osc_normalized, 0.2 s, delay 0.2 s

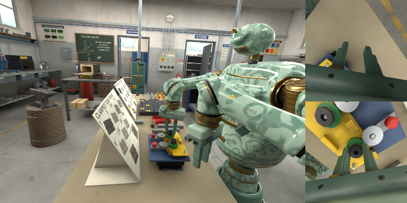R 440 30 949, 0 1 -100, 90 -43 0, 26. L 402 280 986, 0 2 -100, 83 56 1, 33. Base. Camera 590 623 1264, -9 -96 -27, -100 8 5

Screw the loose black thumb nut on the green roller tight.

[0.000, 0.000, 0.000, 0.000, 0.000, 0.000, 0.26, 0.000, 0.000, 0.000, 0.000, 0.000, 0.000, 0.41, 0.000, 0.000, 0.000]
